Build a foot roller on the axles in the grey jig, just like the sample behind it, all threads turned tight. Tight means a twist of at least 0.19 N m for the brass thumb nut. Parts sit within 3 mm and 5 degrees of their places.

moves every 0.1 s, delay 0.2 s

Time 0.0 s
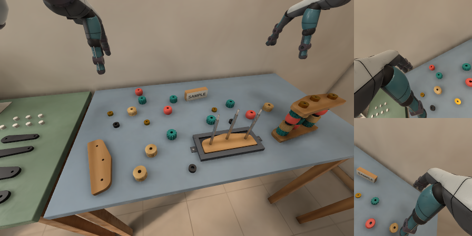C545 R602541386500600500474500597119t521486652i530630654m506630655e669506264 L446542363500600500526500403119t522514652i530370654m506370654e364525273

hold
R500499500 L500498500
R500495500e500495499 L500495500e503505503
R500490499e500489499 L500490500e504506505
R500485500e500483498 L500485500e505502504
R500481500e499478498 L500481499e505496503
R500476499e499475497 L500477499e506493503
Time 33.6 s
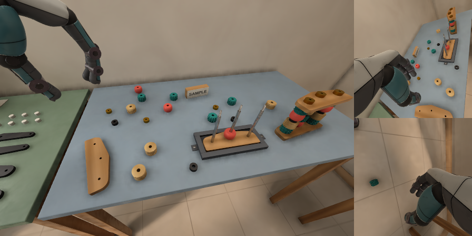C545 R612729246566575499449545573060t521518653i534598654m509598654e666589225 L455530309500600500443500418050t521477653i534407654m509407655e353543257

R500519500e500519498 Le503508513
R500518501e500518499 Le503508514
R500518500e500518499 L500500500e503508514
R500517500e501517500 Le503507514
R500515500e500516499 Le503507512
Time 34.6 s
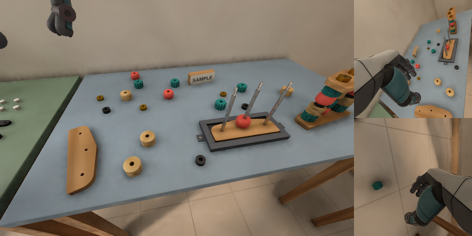C545 R613725239566576499449545573060t521518653i534598654m509598654e668584216 L457507302500600500443500418050t521477653i534407654m509407655e358528263

R500510499e499509496 Le502503506
R500508499e499508496 Le501503505
R500506501e499507496 L500501500
R500506501e499506495
R500505500e499504494
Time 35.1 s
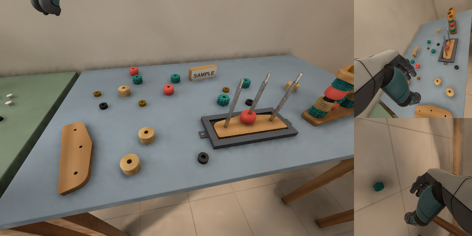C545 R614724237566575500449545573060t521518653i534598654m509598654e668583212 L458501300500600500443500418050t521477653i534407654m509407655e360524264

R500503500e499503494
Re499502495
hold
hold
hold
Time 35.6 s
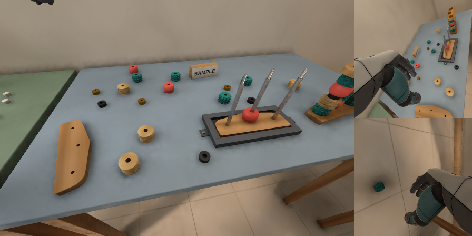C545 R614723237566575500449545573060t521518653i534598654m509598654e668582209 L458499299500600500443500418050t521477653i534407654m509407655e360522265

R497512493506503503500t500502500
R494524487512506505500t501505500i500498501m500499500
R492533479517508506500t500501500i500499500
R491536478519509505500t500502500i500499500e467532447
R490539476520508504500t500499500i500499500m500499500e460537451
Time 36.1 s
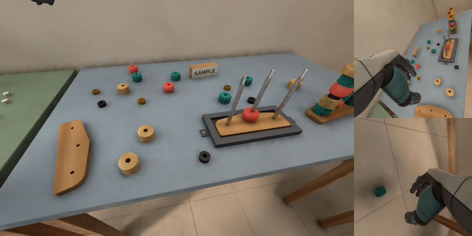C545 R612729234562578505452534581057t521521653i534598654m509598654e665586201 L458499299500600500443500418050t521477653i534407654m509407655e360522265

R489538478520507502500t500499500e457539459
R490532480516506501500
R492523486511504500500
R496512493506502500500
hold
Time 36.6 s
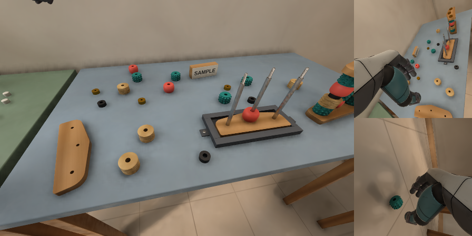C545 R607747224560577522463503593056t521520653i534596655m509597654e645604178 L458498299500600500443500418050t521477653i534407654m509407655e360522265

hold
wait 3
R500501499
hold
R500500499
hold
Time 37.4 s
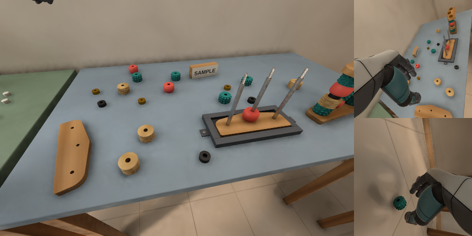C545 R607749222561576524464500593056t521520653i534596655m509597654e641607176 L458499299500600500443500418050t521477653i534407654m509407655e360522265

hold
R501509501t500501500i500498500m500499500
R501518501t500502500i500499500
R501522501t501509500i499496500m500496500
R501521500500501500500t500501500i500499500m500498500
R501517500t500506500i500496500m500497500
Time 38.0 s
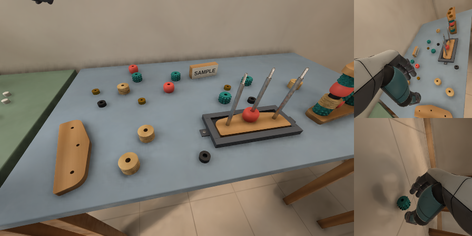C545 R607754222561576524464500593054t521521653i534595655m509596654e638610176 L458499299500600500443500418050t521477653i534407654m509407655e360522265

R500512500t499499500i500499500m500499500
R501506501t500504500i500496500m500496500
R500502500t500503500i500493500m500493500
Ri500495500m500490500
Rt500503500i500495500m500496500
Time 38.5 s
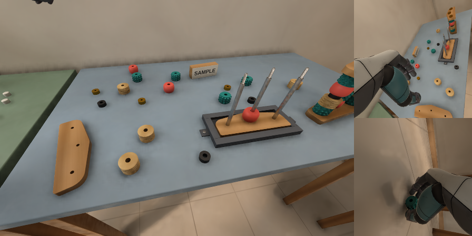C545 R607761223561576523465500594045t522526653i533591655m509591654e633615177 L458499299500600500443500418050t521477653i534407654m509407655e360522265

Rt500503500i500495500m500496500
Rt500504499i500498499m500499499
Rt501514497i499494498m500494498
Rt502524494i499491497m500490496
Rt502526493i499488497m499488496
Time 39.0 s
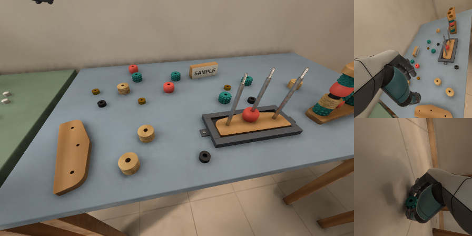C545 R607761223561576523465500594036t522529653i534585654m509585654e633615177 L458499299500600500443500418050t521477653i534407654m509407655e360522265

Rt502526493i499487497m499487496
Rt502526493i498486497m499486496
Rt502527492
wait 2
Rt502525493i499488497m500488496
hold
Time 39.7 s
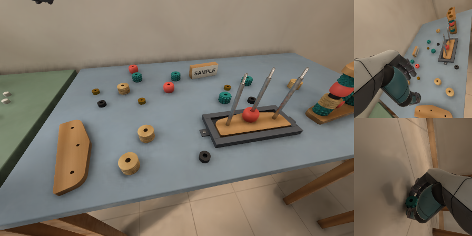C545 R607761223561576523465500594032t522531653i533584654m508583654e633615177 L458499299500600500443500418050t521477653i534407654m509407655e360522265

Rt502523494i499489497m500489496
R500499500t502521494m500490496
R500489500t502521495i499490498
R501478500499500500500t501520495
R502468503497499500500m499491497
R504463507494497500500e532470507
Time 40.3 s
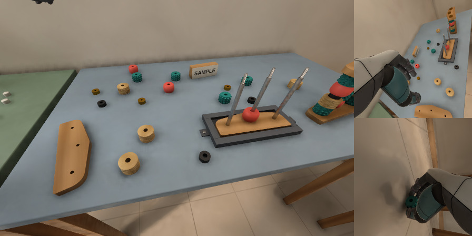C545 R607759222561576523465500594033t522531653i534584654m509583654e634614177 L458499299500600500443500418050t521477653i534407654m509407655e360522265

R507458515488495500500t501519495e542462521
R510455522482492499500e548457536
R511454526478490496500e548456549
R510457525477489495500i499491497e541461557
R507466521481491495500t501518495m500492497e529470550
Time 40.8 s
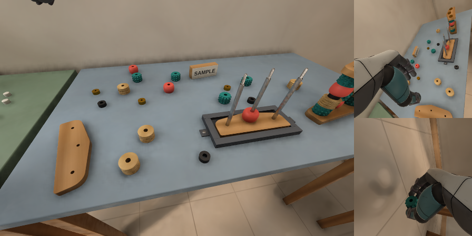C545 R610739228560579514458516589033t522531653i534584655m509583654e654596185 L458499300500600500443500418050t521477653i534407654m509407655e360522265

R505476514487493495500t501518496e517481538
R503487507493496496500t501520495m500491497
Rt502523494i498489497m499489496
Rt502524493
hold
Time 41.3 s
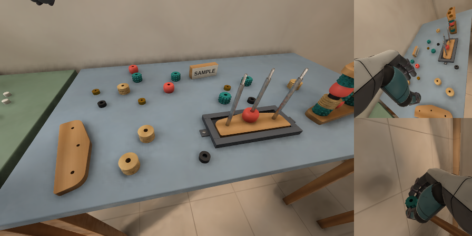C545 R614723236565576501448544573033t522530653i534584654m509583654e667582206 L458499300500600500443500418050t521477653i534407654m509407655e360522265

Ri499488497m500489496
Rt502525493
Rm500488496
R500499500
R500498500e500497495 L500501500
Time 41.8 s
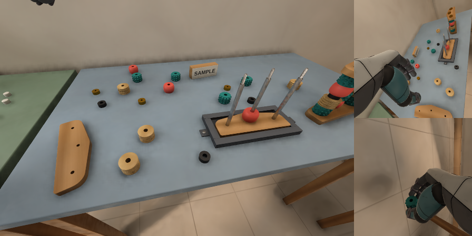C545 R614723236566575500449545573033t522531653i534584654m509583654e667582206 L458499300500600500443500418050t521477653i534407654m509407655e360522265

R500496501e499496492
R500495500t502524494m499489496e499495491
R500494499e499494492 Le499498496
R500493500e499494494 L500501501
R500492501t502523494i498489497e499492493 Le498498494
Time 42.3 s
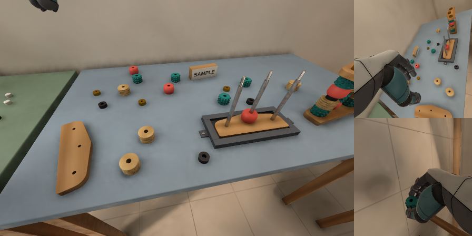C545 R614723237566575500449544573033t522531653i534584654m509583654e667583205 L458501300500600500443500418050t521477653i534407654m509407655e360523264

R500491500e499491492 Le498497493
R500489500t501522494m500490496e499490492 Le497496492
R500488500e500489492 Le497497492
R500487500e499488492 Le498496492
R500486500e499487492 Le498496491
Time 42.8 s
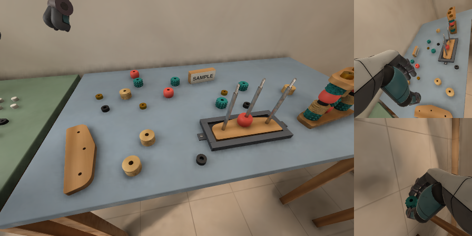C545 R613724239566575500449544573033t522531653i533584654m509583654e666584203 L457507302500600500443500418050t521477653i534407654m509407655e358528263

R500485500e499486492 Le497495489
R500484500e499486492 Le497495489
R500483500e499485491 Le497494488
R500483500e499484492 Le497494488
R500482500e499483492 Le497493487
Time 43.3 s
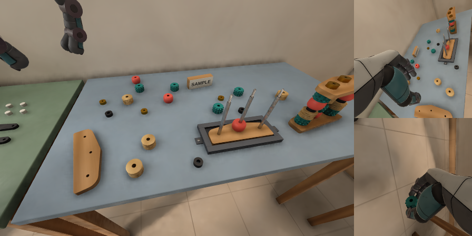C545 R613726242566575500449544573033t522531653i533584654m509583654e665586201 L457516305500600500443500418050t521477653i534407654m509407655e356534261

R500481500e499483492 Le497493487
R500480500e500482492 L499501500e497493487
R500479500e500481493 Le497493487
R500479500e500481493 Le498492487
R499479500e500481493 Le498491487
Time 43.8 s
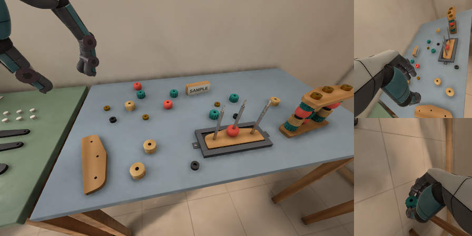C545 R612727246566575500449544573033t522531653i533584654m509583654e663589201 L456527308500600500443500418050t521477653i534407654m509407655e354542258

R500478500e500481493 Le498491487
R500477500e501480494 Le498491488
R500477500e501480494 Le498492489
R500479500e501481495 Le499492489
R500480500e500482495 Le498491488
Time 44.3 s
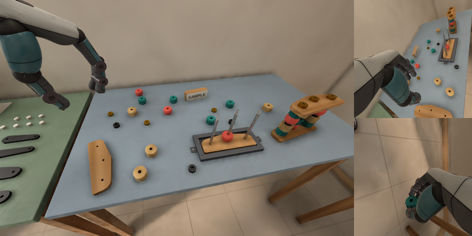C545 R611726249566575500449544573033t522531653i533584654m509583654e663590200 L455539311500600500443500418050t521477653i534407654m509407655e352549254

R500481501e499483495 Le498490488
R500480500e500482494 L500500500e499490488
R500479500e500481494 Le499490489
R499480500e500481495 Le499490489
R500480500e500481495 Le499489488
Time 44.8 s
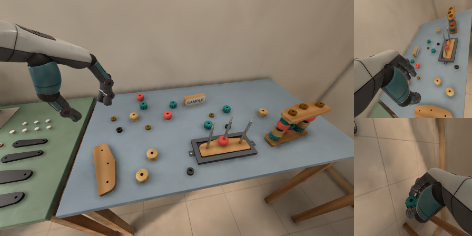C545 R610726252566575500449544573033t522531653i533584654m509583654e662591200 L454550314500600499443500418050t521477653i534407654m509407655e350555251

R500479500e500481495 Le498489488
R500479500e500481495 Le499489488
R500478500e500480495 Le499489488
R500478500e500480494 L500500500e499487488
R499479501e500481495 Le499488488
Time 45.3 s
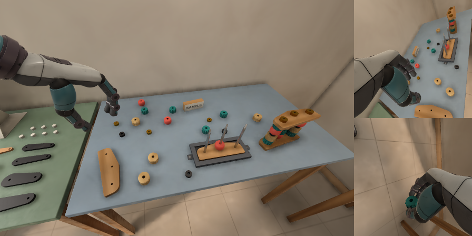C545 R609726254566575500448544573033t522531653i533584654m509583654e661592200 L453561317500600499443500418050t521477653i534407654m509407655e349560248

R500479500500500500500e499481495 Le499487488
R500478500e500480494 Le500486488
R500479500e499481494 Le500486488
R500480501e499482495 Le500486488
R500479501e499482495 Le500485488
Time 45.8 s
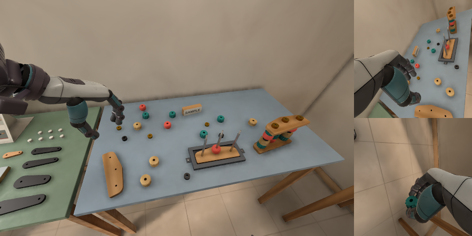C545 R608727257565576500448544573033t522531653i533584654m509583654e660594200 L452573320500600499443500418050t521477653i534407654m509407655e348565244

R500479501e499482494 Le501485488
R500480500e499482494 Le501484487
R500481499e498483494 Le501483487
R500482500e498484493 Le502483487
R500483500e497484493 Le502483487
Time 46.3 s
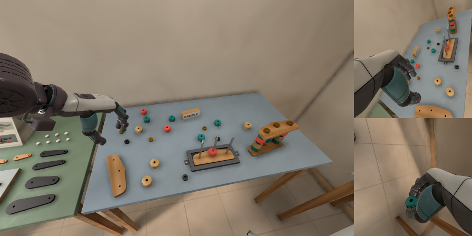C545 R607728262565576501448544573033t522531653i533584654m509583654e659597202 L451586324500600499443500418050t521477653i534407654m509407655e347570242

R500483500e498485493 Le503482487
R500484500e498487494 Le502484489
R500486501e499488495 Le502486491
R500487500e499490494 L500499500e502488492
R499487500e499490494 Le502488493
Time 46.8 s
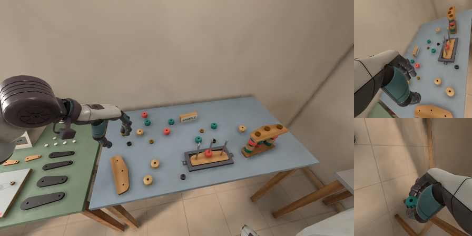C545 R605733269565576501448544573033t522531653i533584654m509583654e656602205 L450600330500600499443500418050t521477653i534407654m509407655e346574242

R500489499e500491494 Le502489493
R500490500e500492495 Le502490494
R500491500e500494495 L500498500e502491495
R500492500e499495495 Le502493496
R500493500e499496495
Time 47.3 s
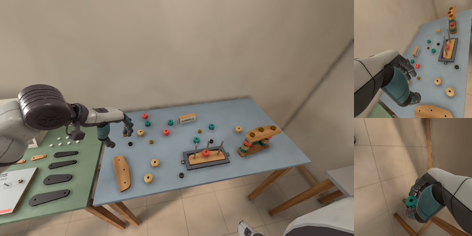C545 R604734274565576501448544573033t522531653i533584654m509583654e654605207 L448607336500600499443500418050t521477653i534407654m509407655e346576244

R500495499e499497495
R500496499e499498495
Re499499496 L499498500
R500498500 L499497501
L500499501
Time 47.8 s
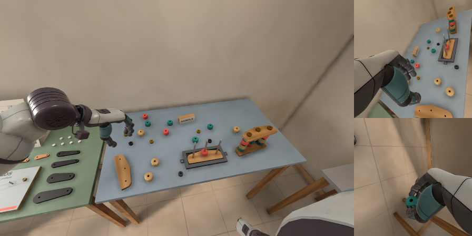C545 R603735276566575500449544573033t522531653i533584654m509583654e652607208 L447611339501600499443500418050t521477653i534407654m509407655e346577245

hold
R500499501500500500500 L500498500
hold
hold
R497497503497493503500
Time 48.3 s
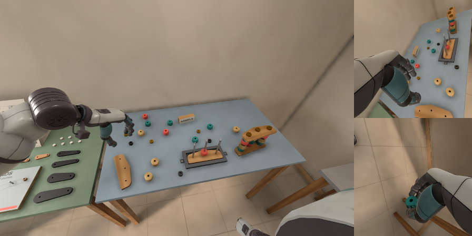C545 R603735276566575500449545573033t522531653i533584654m509583654e652607208 L447611340501600499443500418050t521477653i534407654m509407655e346577246

R492493507493483506500
R488488512489474509500e527470545
R485484514486467510500e525468549
R482479516485465511500e522467556
R479471516485466509500e518467562
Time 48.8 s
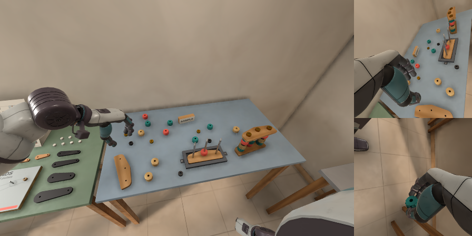C545 R600733279559580507431546556033t522531653i533584654m509583654e659600219 L447611340501600500443500418050t521477653i534407654m509407655e346577246

R478463518485468508500e513467563
R476456518485470507500i499490498m499489496e509470553
R473448520487473507500e505471550
R470443521489477508500e503471546
R471441522490482509500e501472539
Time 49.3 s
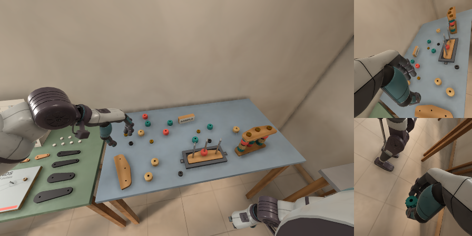C545 R588717288539591515409540493033t522531653i533584654m509583654e668584247 L447611340500600500443500418050t521477653i534407654m509407655e346577246

R471441524491487510500e501476528
R472442524493491512500t501521494e500479520
R472443525493494513500e500482517
R472443528494497514500m500490497
R471444531494499515500
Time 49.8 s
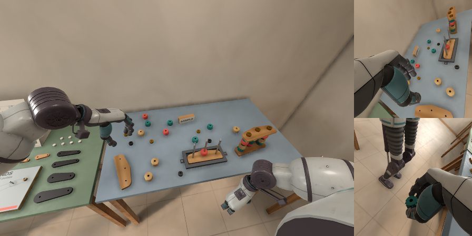C545 R572687299519598509411521460033t522531653i533584654m508583654e669570265 L447611340500600499443500418050t521477653i534407654m509407655e346577246

R471446533495502516500
R471449535495504517500
R471451536495505518500
R471454539495507518500
R470456541496509519500
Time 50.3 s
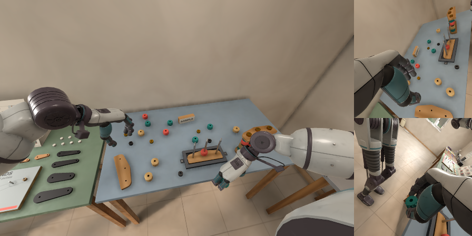C545 R556659315491600500409492459033t522531653i534584654m509584654e669565271 L447611340501600500443500418050t521477653i534407654m509407655e346577246

R469459544496510519500
R468463546496512519500
R467467548496514518500
R467472550495515517500e475543512
R466478553494517515500e472540516
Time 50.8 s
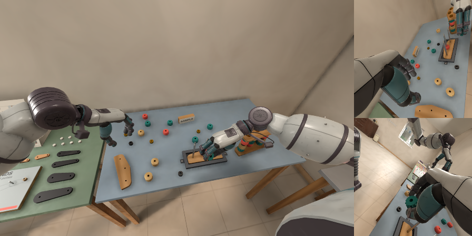C545 R539636337459591496412459476033t522531653i534584654m509584654e662583272 L447611340500600500443500418050t521477653i534407654m509407655e346577246

R465485556492519512500e470536520
R465494557488519507500e465536524
R465504559482519501500e462529533
R468516557475516494500e459520543
R473528550469510487500e449520549
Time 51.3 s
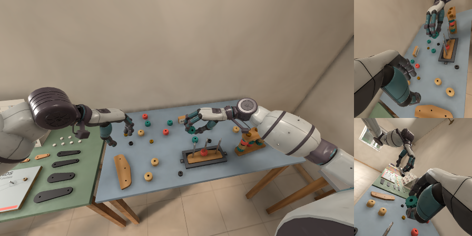C545 R521626365439580499421440510033t522531653i534584654m509584654e647604283 L447611340500600500443500418050t521477653i534407654m509407655e346577246

R479536542465503483500e438520552
R485540530465495482500e436508554
R490541521468488483500e437496555
R494544514475488486500e440498542
R496551508483491490500e448504528
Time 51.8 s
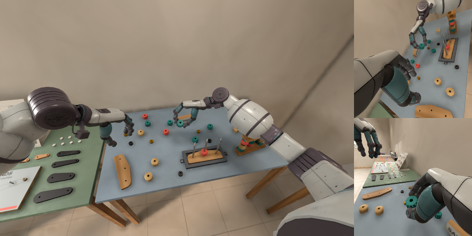C545 R509641387457580458413476544033t522531653i534584654m509584654e618614308 L447611340500600500443500418050t521477653i534407654m509407655e346577246

R498551504491494495500
R499547501
R500543499
R500540499
R500531500501500499500
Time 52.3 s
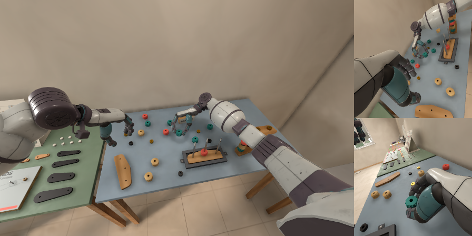C545 R508666390475568431406500534033t521531653i534584654m509584654e594616322 L447611340500600500443500418050t521477653i534407654m509407655e346577246

R499519500
R500508501
Rt501517496i499491498m500490496
Rt500508499i500497500m500496499
Rt500500499i500501500m499500500
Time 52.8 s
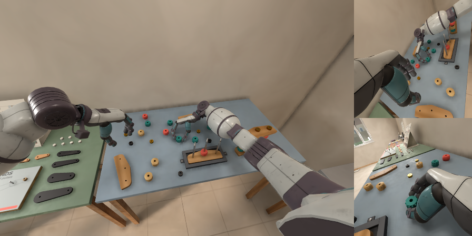C545 R508680390476569431406500534033t521531653i534584654m509583654e588619322 L447611340501600500443500418050t521477653i534407654m509407655e346577246

Rt500500499m499501500
Rt500500499i500501500
Ri500501500m500502500
Rt500499501i500503500m500503501
Rt500495501i500506500m500509501
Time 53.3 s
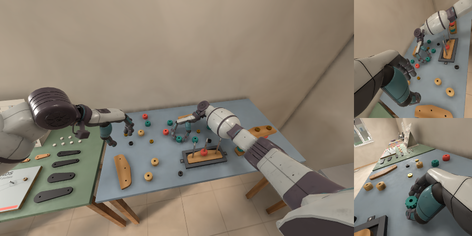C545 R508680390476569432406500534036t521528652i534585655m509584654e588619322 L447611340501600500443500418050t521477653i534407654m509407655e346577246

Rt500491501i500509500m499514501
Rt500493500m499515501
Rt500497500m499513501
Rm499510501
hold
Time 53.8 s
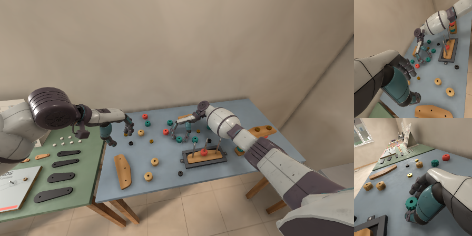C545 R508680390476569432406500534053t521521653i534594655m509593653e588619322 L447611340501600500443500418050t521477653i534407654m509407655e346577246

Rm499505502
hold
Rm499503502
Rm499502502
hold
Rm499501501
R501496505
R504489512500500499500m499500501
R506478517504500498500m500498500
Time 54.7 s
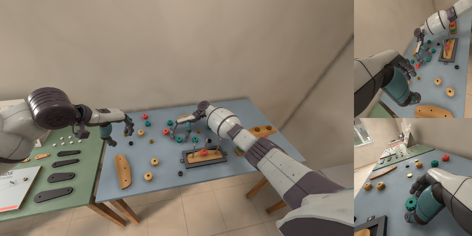C545 R508680391475569432406499534056t521521653i534595655m509598655e589619322 L447611340501600500443500418050t521477653i534407654m509407655e346577246

R507471518508500496500m501497499
R505469514511500496500m501497499e521485504
R503473509512500496500
R503484505509500497500
R501493503
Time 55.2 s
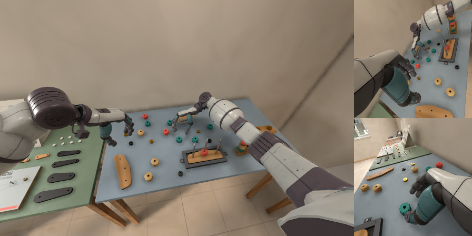C545 R511668398479576439406500534055t521521653i534595655m509596655e593613325 L447611340501600500443500418050t521477653i534407654m509407655e346577246

hold
R499501500
hold
hold
R508485497502503499500 L509509508499502499500
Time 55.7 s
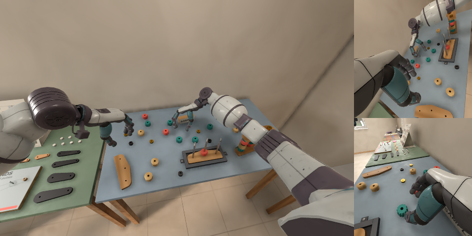C545 R511664400481582446406500534054t521521653i534595655m509595655e597611324 L447611340501600500443500418050t521477653i534407654m509407655e346577245

R519470495505506498500t500505500i500497500m500497500 L518518518497505497500
R538466492511512495500t500501500i500498500m500498500 L528527527496507495500
R552471486514517493500t500504500i500498500m500498500 L534532533496508494500
R562481482517520491500t500499500 L537536535495509494500
R565492480518521489500 L537534536495510494500
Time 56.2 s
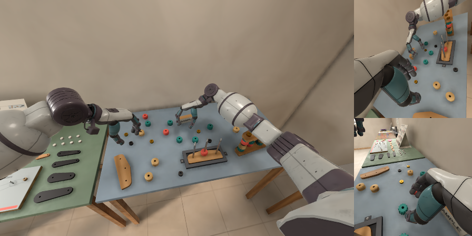C545 R519655398480587455409501542050t521523653i534593655m509594655e612608318 L454618347505600496438500421050t521477653i534407654m509407655e351583253

R565500480517521487500t500499500 L536536536495510494500
R563503481515521486500 L537538538495509495500
R552502485512518488500 L538538539495509495500
R538502489509513491500 L539538539494510495500e549516541
R521502495505507494500 L538539539494510495500e553514541
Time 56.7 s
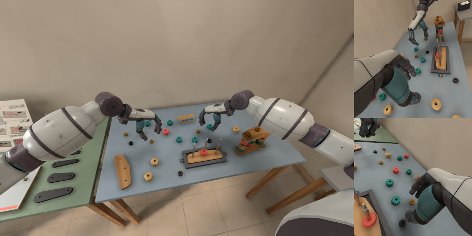C545 R553651390491599490433501574050t521523653i534593655m509593655e650591291 L474637365514598483425499434050t521477653i534407654m509407655e370596275

R508501499 L538538540494510495500e559512540
L538538539494509496500
L537535537495509496500
L530529529496507497500
R500501499 L522521521497505499500
